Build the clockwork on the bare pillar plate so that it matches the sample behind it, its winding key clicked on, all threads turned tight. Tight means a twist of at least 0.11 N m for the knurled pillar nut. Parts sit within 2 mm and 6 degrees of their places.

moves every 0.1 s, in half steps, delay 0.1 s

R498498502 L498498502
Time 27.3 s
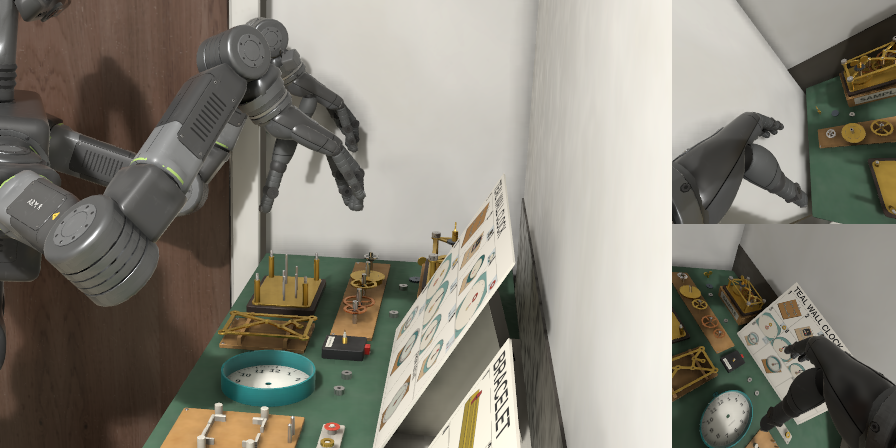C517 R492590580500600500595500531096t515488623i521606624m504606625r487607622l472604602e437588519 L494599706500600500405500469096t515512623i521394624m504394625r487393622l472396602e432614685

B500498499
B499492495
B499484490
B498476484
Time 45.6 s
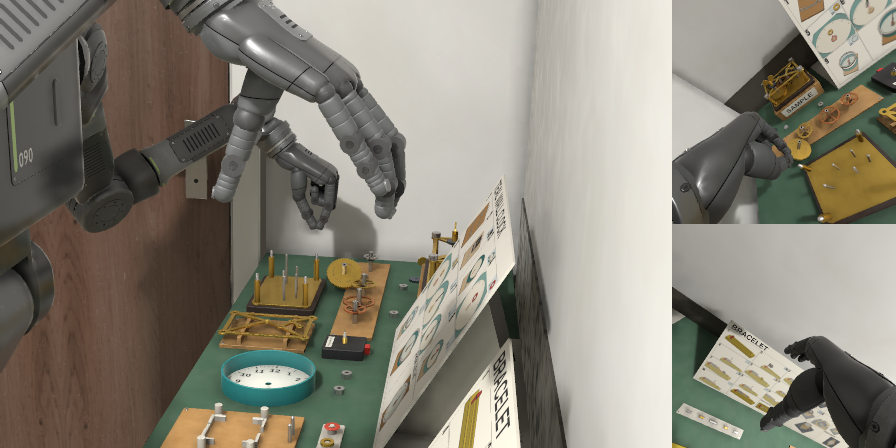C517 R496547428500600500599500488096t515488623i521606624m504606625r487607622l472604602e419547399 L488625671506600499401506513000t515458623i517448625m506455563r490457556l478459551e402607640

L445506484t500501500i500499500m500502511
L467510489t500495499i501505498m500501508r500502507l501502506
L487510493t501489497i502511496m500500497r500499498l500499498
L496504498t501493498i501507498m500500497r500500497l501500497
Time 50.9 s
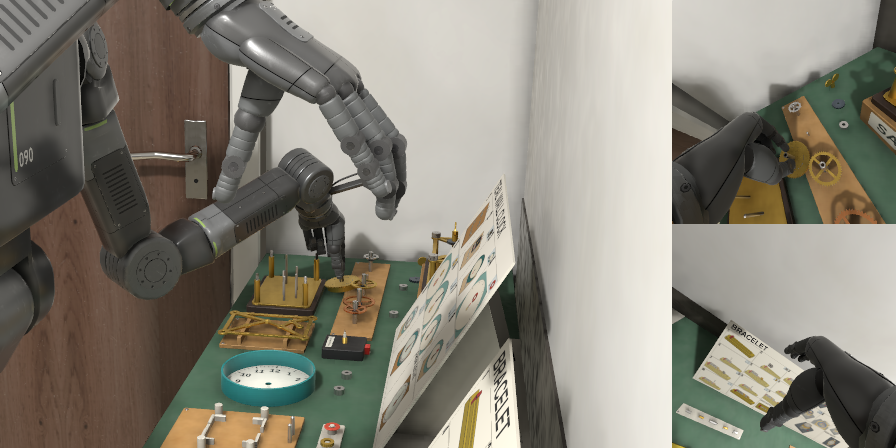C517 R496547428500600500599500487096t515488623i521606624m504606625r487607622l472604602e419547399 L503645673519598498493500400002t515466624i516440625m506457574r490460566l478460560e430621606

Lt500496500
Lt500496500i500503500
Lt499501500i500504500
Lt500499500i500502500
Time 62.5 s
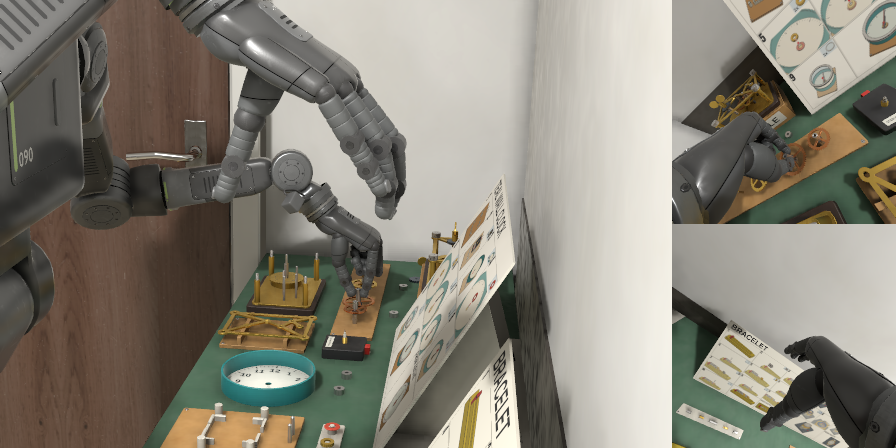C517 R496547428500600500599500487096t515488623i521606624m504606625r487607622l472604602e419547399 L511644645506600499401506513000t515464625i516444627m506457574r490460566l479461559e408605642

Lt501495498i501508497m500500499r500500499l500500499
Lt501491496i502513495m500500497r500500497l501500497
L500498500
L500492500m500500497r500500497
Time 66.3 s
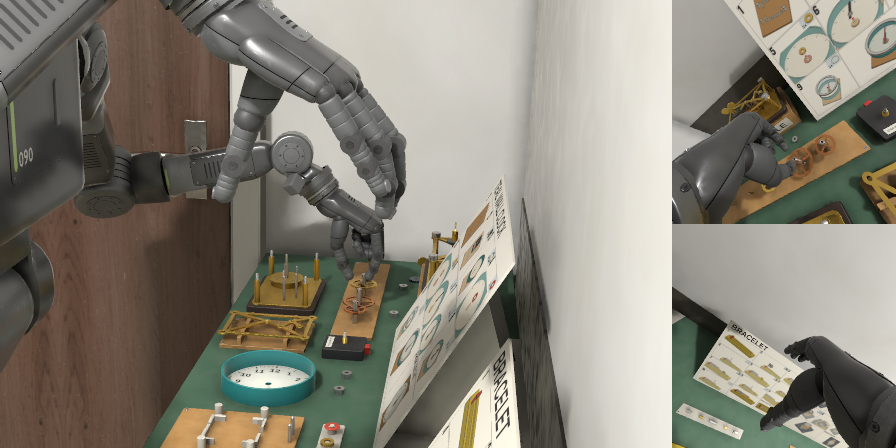C517 R496547428500600500599500487096t515488623i521606624m504606625r487607622l472604602e419547399 L511638645505600499401505513008t515470624i516438625m506456575r490460566l478461560e408602646

L500528500
L502520500
hold
hold
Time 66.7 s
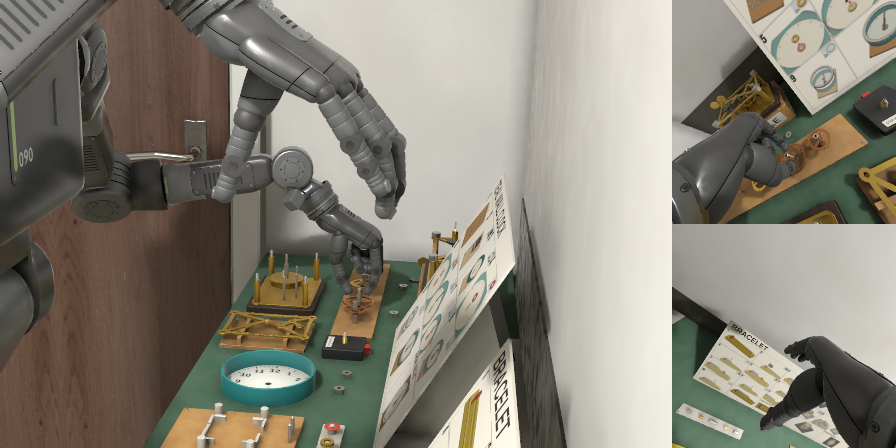C517 R496547428500600500599500487096t515488623i521606624m504606625r487607622l472604602e419547399 L511644645505600499401505513008t515470624i516438625m506456575r490460566l478461560e408603644

hold
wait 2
Lt500495500i500504500
L502500500
Li500504500
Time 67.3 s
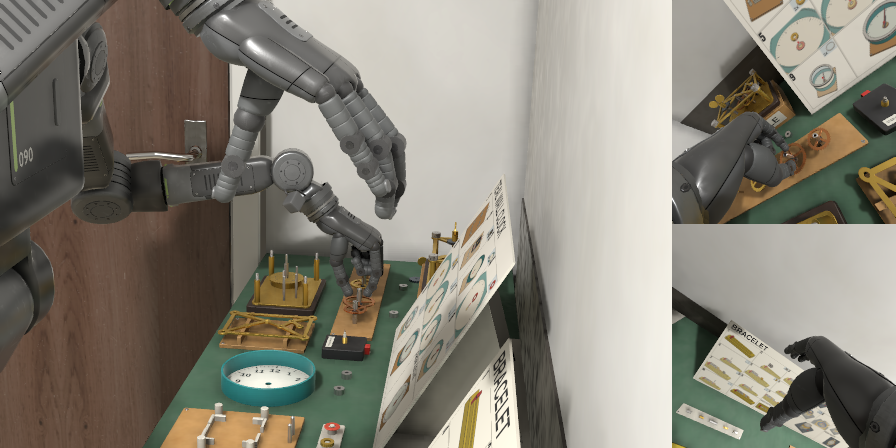C517 R496547428500600500599500487096t515488623i521606624m504606625r487607622l472604602e419547399 L511645645505600499401505513003t515467624i516440625m506456574r490460566l478461560e408603644

Lt500496500i501504500
Lt500496500i501504500
Lt500496500i501504500
Lt500499500i500502500
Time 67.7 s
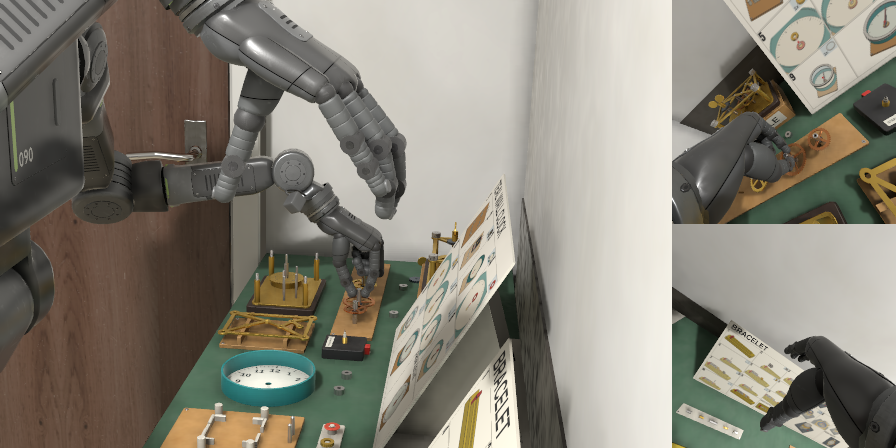C517 R496547428500600500599500487096t515488623i521606624m504606625r487607622l472604602e419547399 L511645645505600499401505513000t515463625i516443626m506456574r490460566l478461560e409603644

Lt500496498i500504498m500500499r500500499l501500499
Lt501492497i501508497m500500497r500500497l501500497
Lt501491497i501508497
Lm500500497r500500497
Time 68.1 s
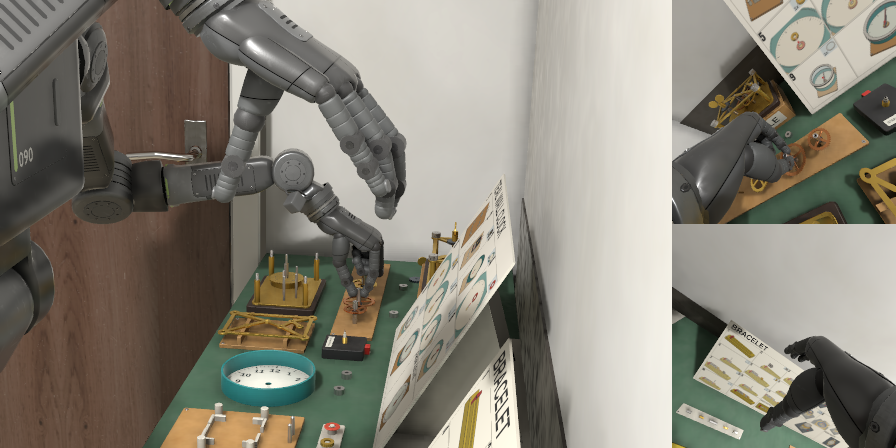C517 R496547428500600500599500487096t515488623i521606624m504606625r487607622l472604602e419547399 L511645645505600499401505513000t515462624i516445625m506456572r490460564l479461557e409603644

L500494500t500494498i501506498m500500497r500500497l501500497
L500488500t500497499i500503499m500500497
L500478502m500500497r500500497
L500470502m500500497r500499498l500499499
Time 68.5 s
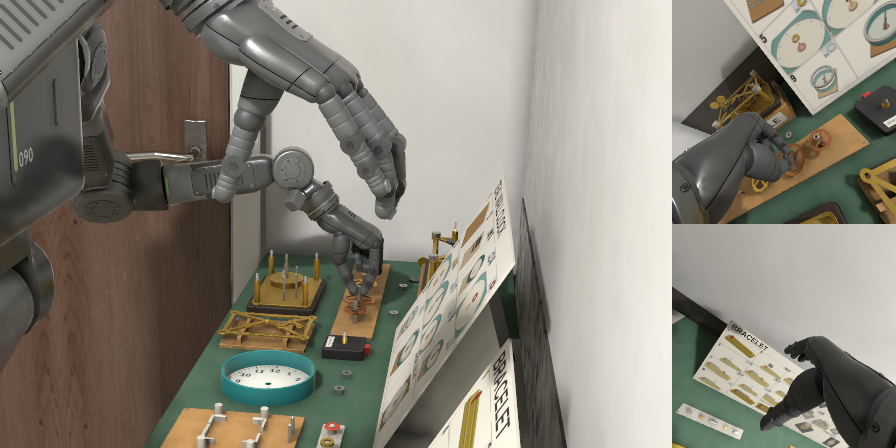C517 R496547428500600500599500487096t515488623i521606624m504606625r487607622l472604602e419547399 L511643645505600499401505513000t515462624i516445625m506456569r490460561l479461555e409603645

L498460502m500500498
L494452504
L483448509
L471448518
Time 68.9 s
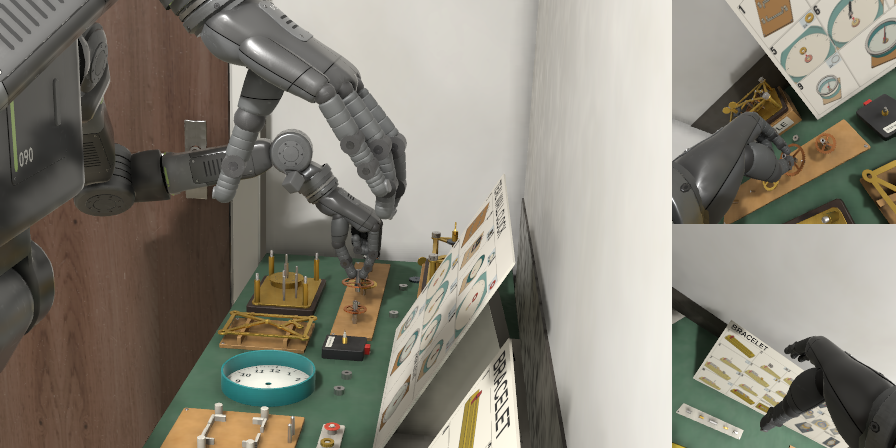C517 R496547428500600500599500487096t515488623i521606624m504606625r487607622l472604602e419547399 L510634646505600499401505513000t515462624i516445625m506456567r490459559l479460554e408600647

L456454529
L441460537
L428472544
L422482548t501496499r500499500
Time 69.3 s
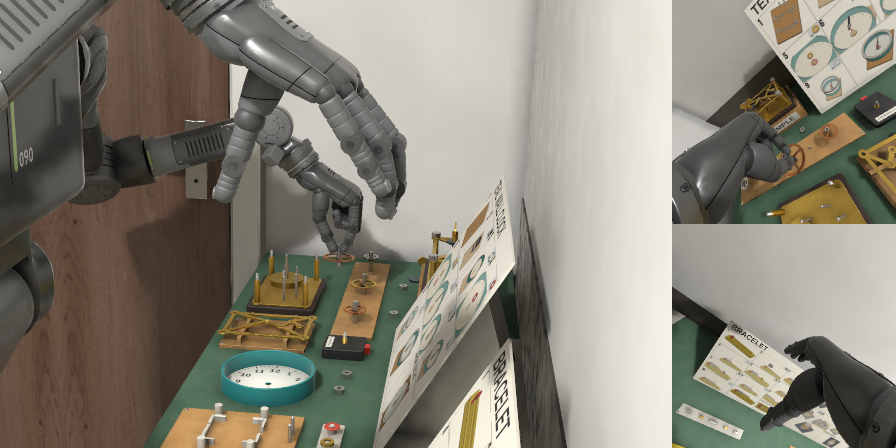C517 R496547428500600500599500488096t515488623i521606624m504606625r487607622l472604602e419547399 L501627651505600499401505513000t515462624i516445625m506456567r490459559l479460554e402597649

L426490546t501495499i501505499
L441498537t501494498i501506498m500500499r499499499l500499499
L460504525t501493498i501507498m500499497r499499498l500499498
L479508514t500496499i500503499
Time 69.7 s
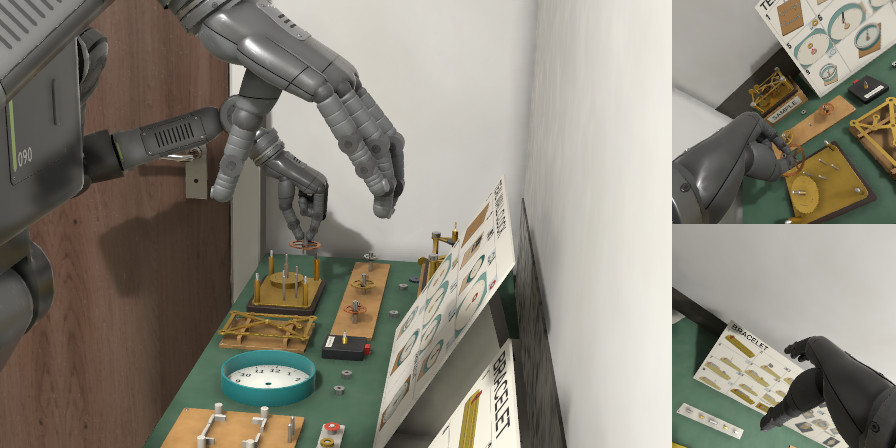C517 R496547428500600500599500487096t515488623i521606624m504606625r487607622l472604602e419547399 L487626660505600499401505513000t515462624i516446625m506456566r490458559l478459553e388596647

L491508507t500497499i500502499m500500499r500500499l500501500
Lm500501502r500500501
Lt501497499l501501502
Lt501496499i501503499r500500502
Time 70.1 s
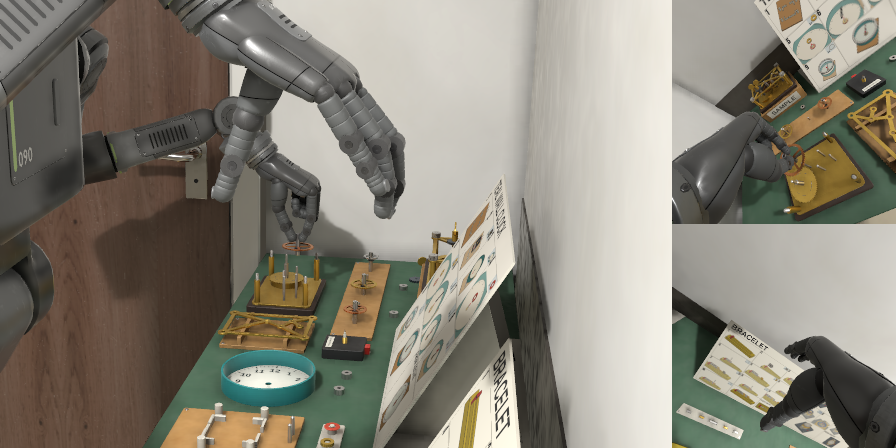C517 R496547428500600500599500487096t515488623i521606624m504606625r487607622l472604602e419547399 L485627661505600499401505513000t515462624i516445625m506456566r490458559l478460553e387596647

hold
hold
hold
L502498498
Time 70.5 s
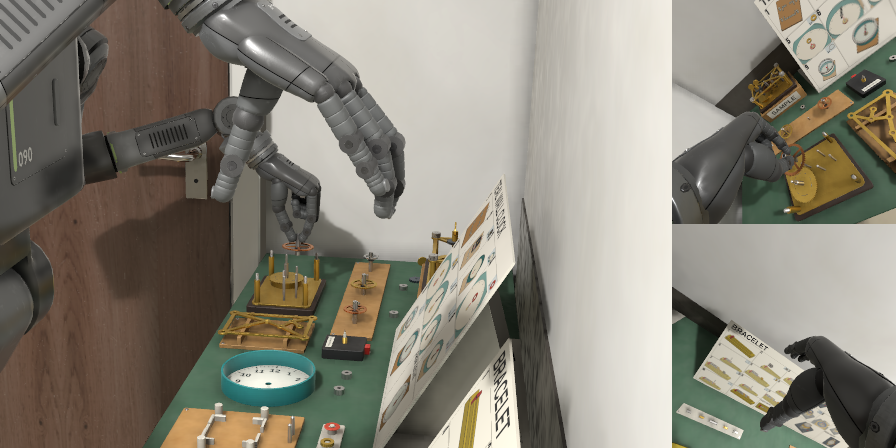C517 R496547428500600500599500487096t515488623i521606624m504606625r487607622l472604602e419547399 L486627661505600499401505513000t515462624i517445625m506456567r490458560l479460554e387596647

hold
L504498498
hold
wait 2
L498504498502500500500
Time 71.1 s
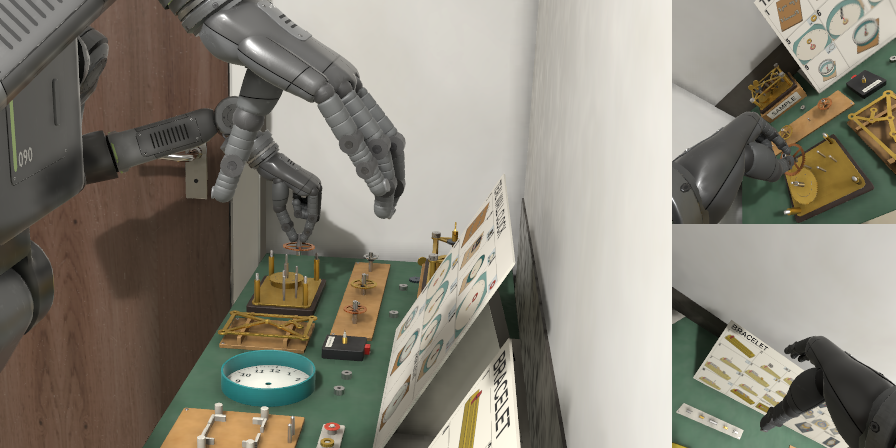C517 R496547428500600500599500487096t515488623i521606624m504606625r487607622l472604602e419547399 L486627661505600499401505513000t515462624i517445625m506456567r490458560l479460554e388596647

L496510498506500498500
L496518496506500498500
L498522498506500498500
L500528498
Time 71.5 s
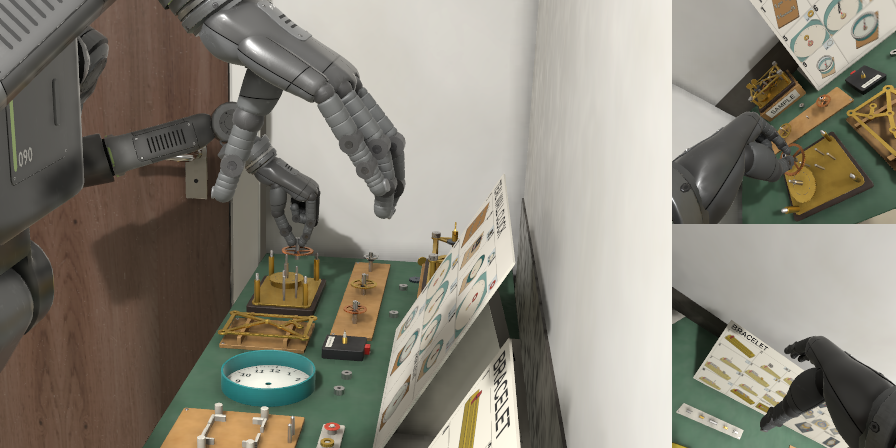C517 R496547428500600500599500487096t515488623i521606624m504606625r487607622l472604602e419547399 L485630661506600503401505513000t515462624i517445625m506456567r490458560l479460554e386597645

L500534500
L502538500
L502538500e501516484
L502536500
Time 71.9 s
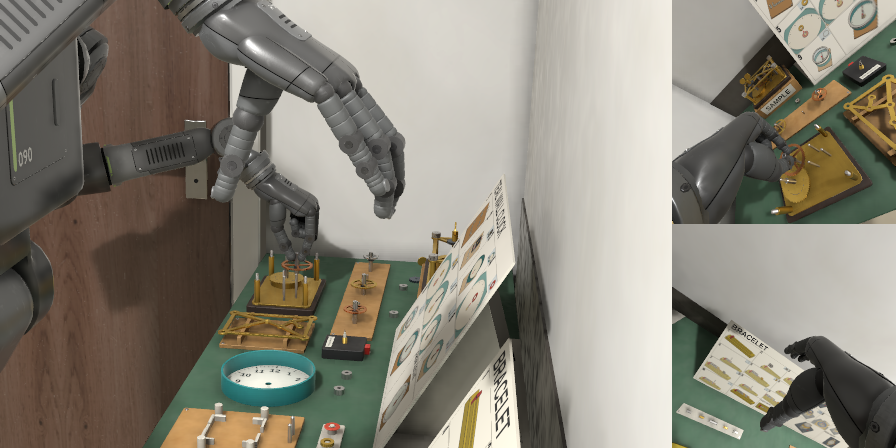C517 R496547428500600500599500487096t515488623i521606624m504606625r487607622l472604602e419547399 L485637661506600503401505513000t515462624i517445625m506456567r490458560l479460554e386600643

L500532498
L502524498500492500500
L502518500500484500500
L502508500500478500500
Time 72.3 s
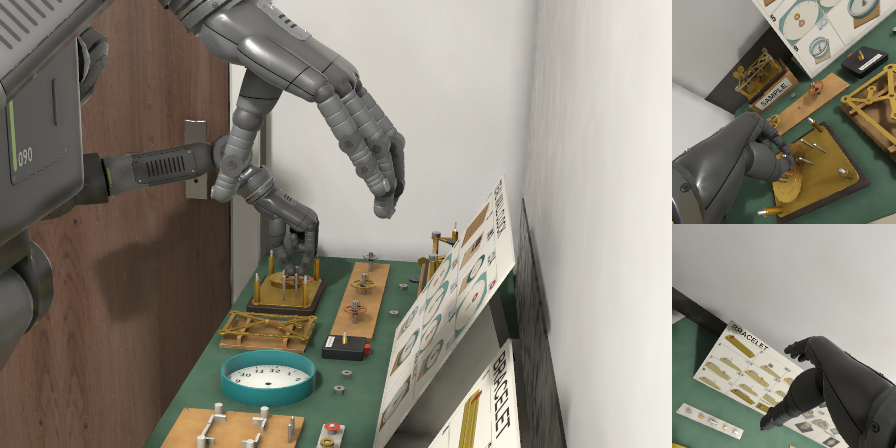C517 R496547428500600500599500488096t515488623i521606624m504606625r487607622l472604602e419547399 L485642661506600503401505510000t516462624i517445625m506456567r490458560l479460554e386601641

L502502498502478500500
L502500498500484500500
hold
Lm500500501
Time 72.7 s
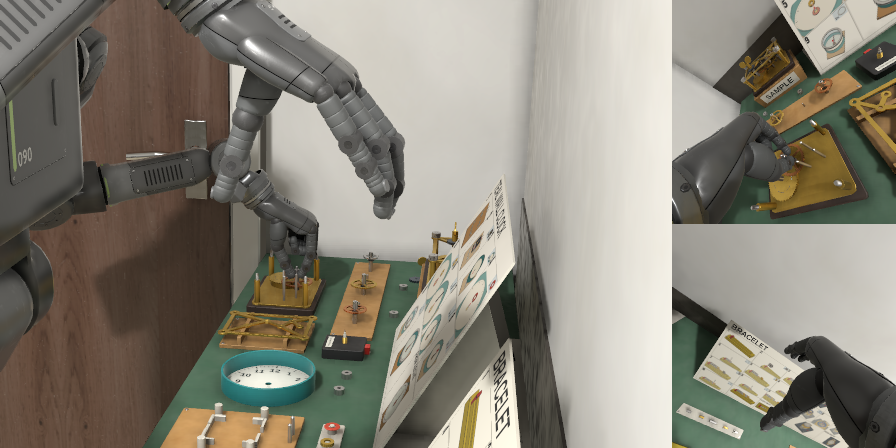C517 R496547428500600500599500487096t515488623i521606624m504606625r487607622l472604602e419547399 L485643660506600504400506497000t516462624i517446625m506456567r490458560l479460554e385604637

Lt501497499
hold
hold
hold
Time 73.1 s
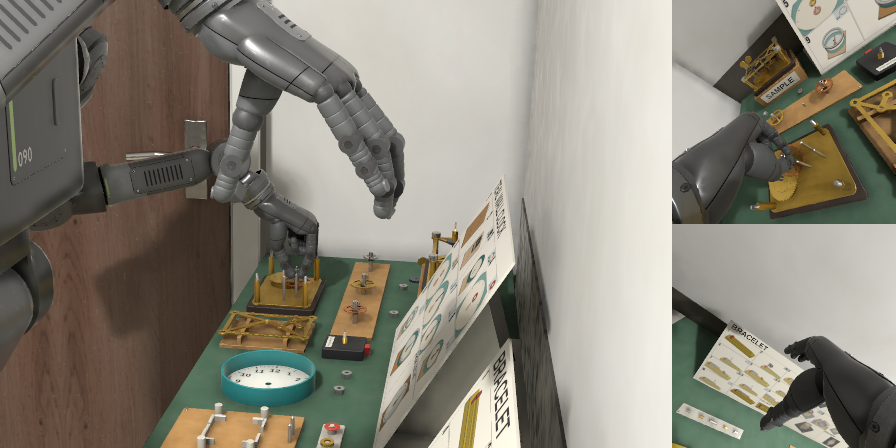C517 R496547428500600500599500487096t515488623i521606624m504606625r487607622l472604602e419547399 L485643660506600504400506497000t516461624i517446625m506456568r490458560l479460554e385604637

L500500502
hold
hold
hold
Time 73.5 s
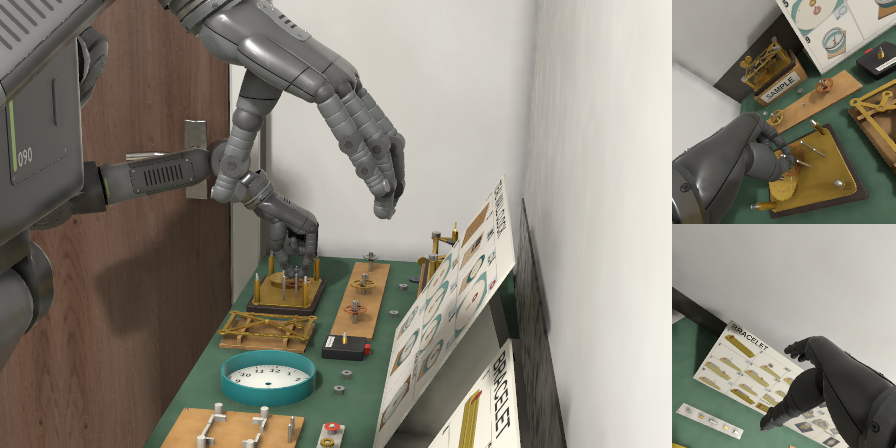C517 R496547428500600500599500487096t515488623i521606624m504606625r487607622l472604602e419547399 L485643660506600504400506497000t517462624i517445625m506456568r490458560l479460554e385604637

Lt500499500i500501500
L502498502t499500500i500501500
Lt500501500i500499500
L502494500t500502500i500498500
L502484500t500502500i500497500
L502470500t500503500i500497500
L502450500t500504500i499496500m500500501r500500501l500500501
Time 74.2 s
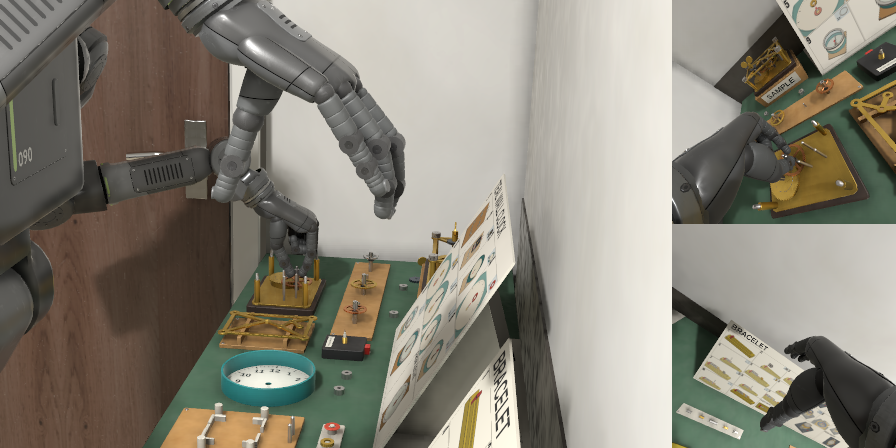C517 R496547428500600500599500487096t515488623i521606624m504606625r487607622l472604602e419547399 L485641661505600504400506497000t516464624i517443625m506456568r490458560l479460554e385604638

L510438501t499504500i499496500m500501503r500501503l500500502
L546450504t499503500i499496500m500501504r500502503l500501503
L586474507498498500500t499502500r500502503
L611492511496498500500m500500502r500501503l500501503
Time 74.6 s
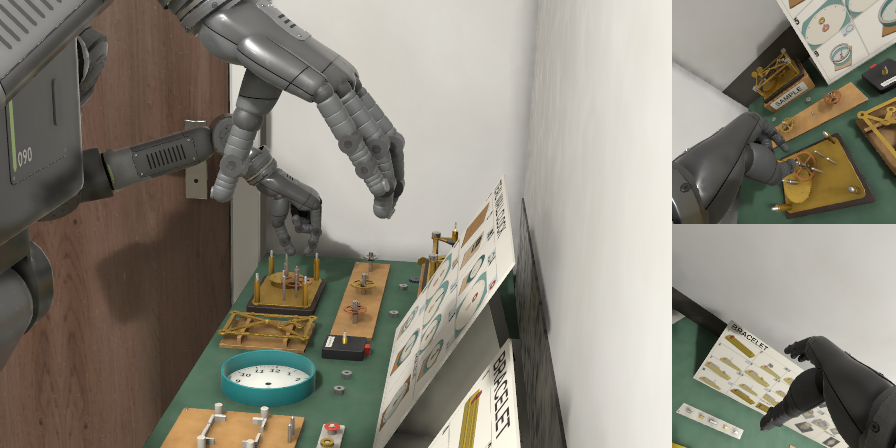C517 R495547428500600500599500487096t515488623i521606624m504606625r487607622l472604602e419547399 L490631661506600504400506497005t516468624i516439625m507457571r490460563l478461557e393601644

L615500511494498498500i499499500m500500502
L598510510496498498500
L572520506496498498500m500500502r500500501
L540522501
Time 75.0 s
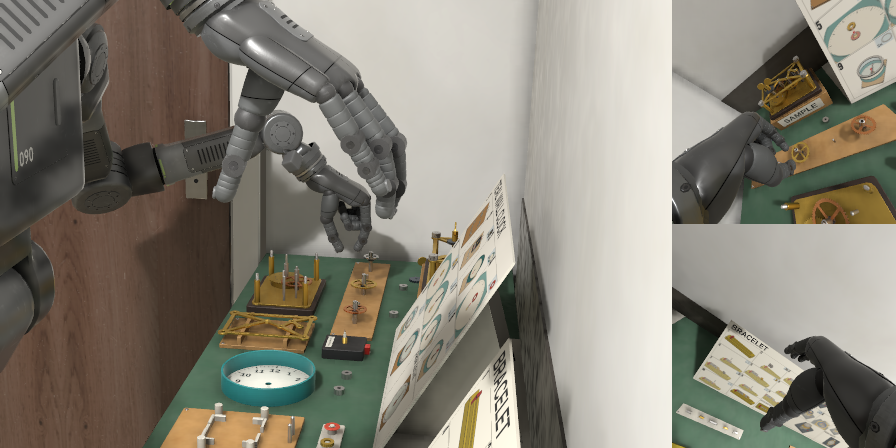C517 R496547428500600500599500487096t515488623i521606624m504606625r487607622l472604602e419547399 L509632663506600501400506496006t515468624i515438625m507457573r490460565l478461559e408600647

L516518499
L502510500
hold
hold
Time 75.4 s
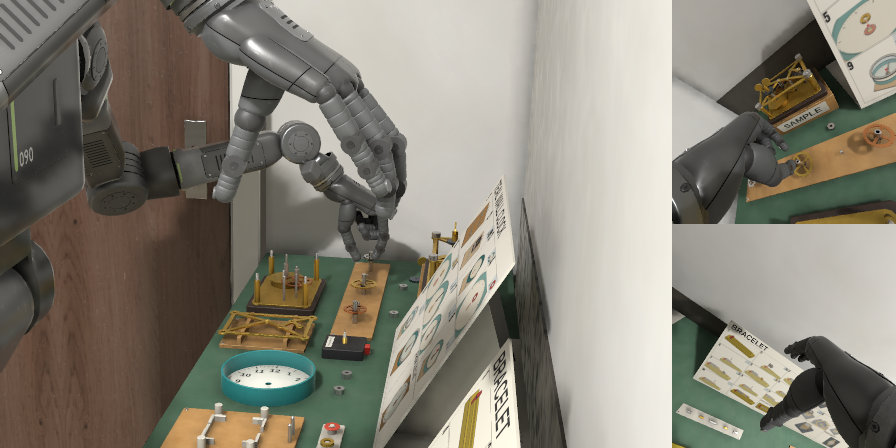C517 R496547428500600500599500487096t515488623i521606624m504606625r487607622l472604602e419547399 L514635663507600500400507495006t515469624i515437625m507457574r490460566l478461559e412601647

L500500498
hold
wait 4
L498498500
hold
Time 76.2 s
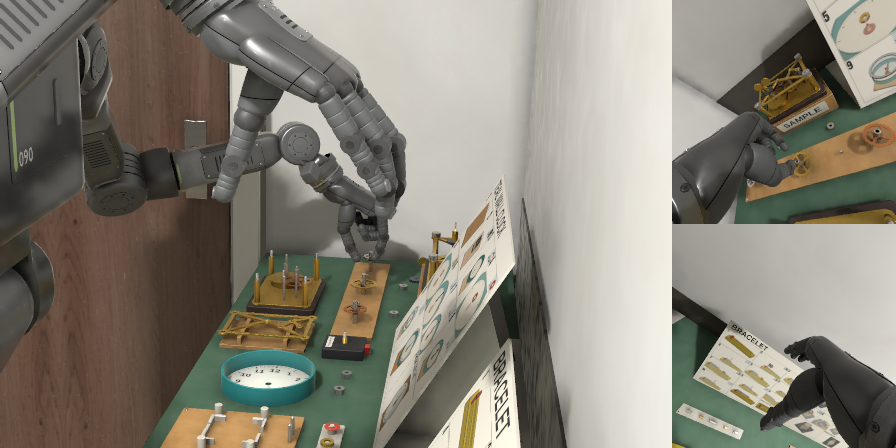C517 R496547428500600500599500487096t515488623i521606624m504606625r487607622l472604602e419547399 L514636663507600500400507495006t515469624i515437625m507457574r490460566l478461559e412601647

hold
L500498498
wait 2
L500510500
L498524502
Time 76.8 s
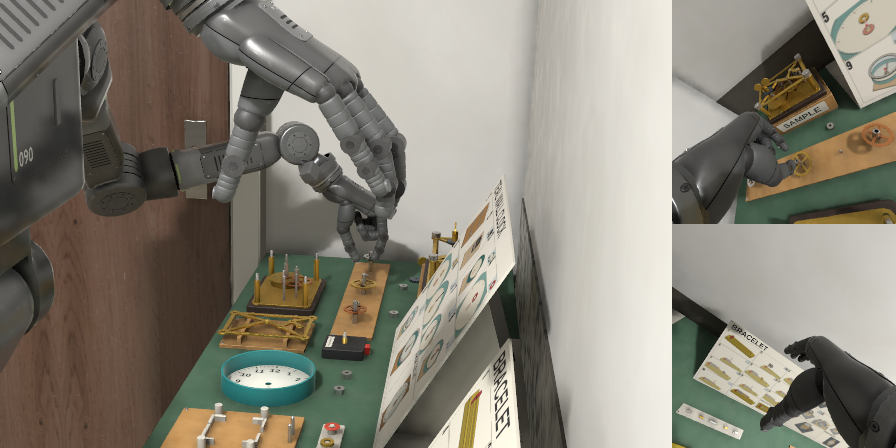C517 R496547428500600500599500487096t515488623i521606624m504606625r487607622l472604602e419547399 L514636663507600500400507495006t515469624i515437625m507457574r490460566l478461559e412601647

L498534502
L498534500
L500528500
L500520500
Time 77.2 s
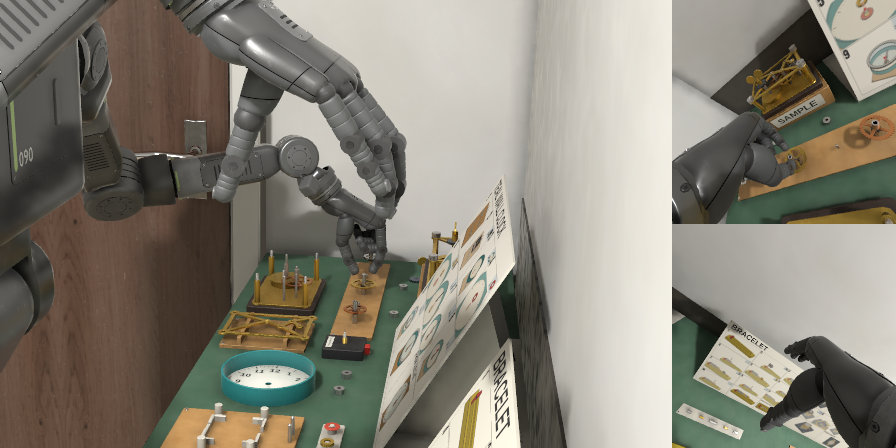C517 R496547428500600500599500487096t515488623i521606624m504606625r487607622l472604602e419547399 L514642663507600500400507495006t515469624i515437625m507457574r490460566l478461559e412602645

hold
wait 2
Lt499499500i500501500
Lt500496500i501504500
hold
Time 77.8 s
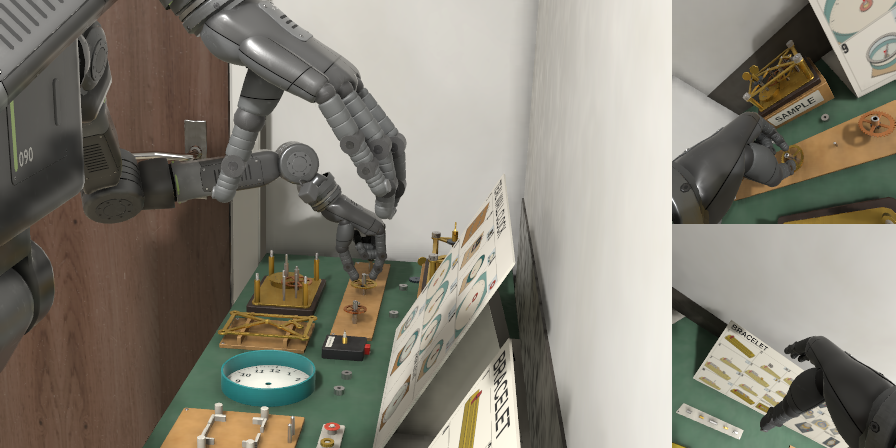C517 R496547428500600500599500487096t515488623i521606624m504606625r487607622l472604602e419547399 L514644663507600500400507495006t515468624i515438625m507457574r490460566l478461559e412603645

Li500504500
Lt500497500i500504500
Lt500497500i500504500
Lt500497500i501504500
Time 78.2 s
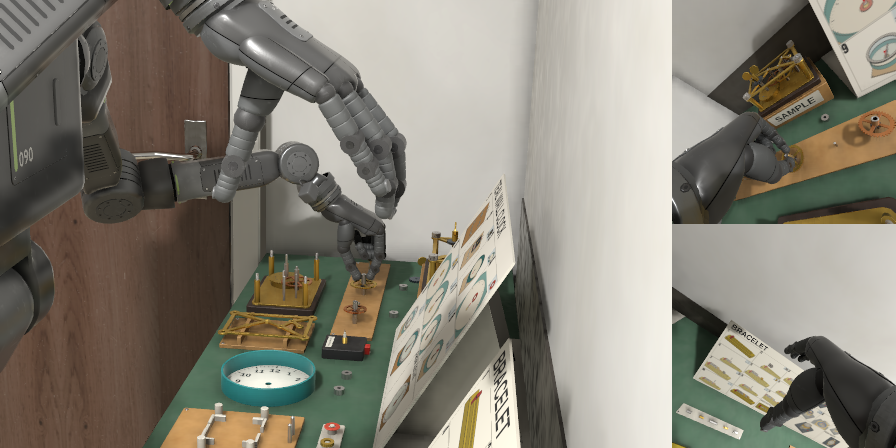C517 R496547428500600500599500487096t515488623i521606624m504606625r487607622l472604602e419547399 L514644663507600500400507495000t515464624i516442625m507457574r490460566l478461559e412603645

Lt499500500i500501500
Lt500496498i501505498m500500499r500499499l501500499
Lt500493497i501508497m500500497r500500497l501499497
Lt501492497
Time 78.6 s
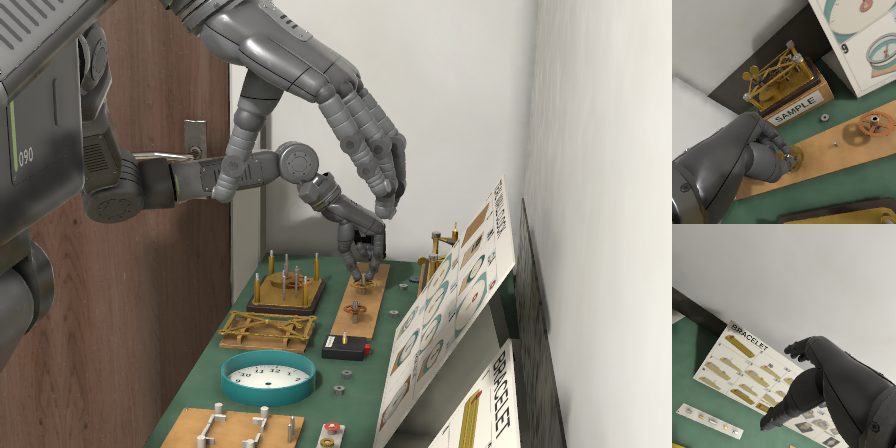C517 R496547428500600500599500487096t515488623i521606624m504606625r487607622l472604602e419547399 L514644663507600500400507495000t515463624i516445625m507457573r490460565l479461558e412603645

L500492500t501492498m500500497r500500497
L500482500i501507498m500500497r500500497l501500498
L500470500t501494498i501506498m500500497l500500498
L498462500t501497499i500503499m500500497r500500497l500500498
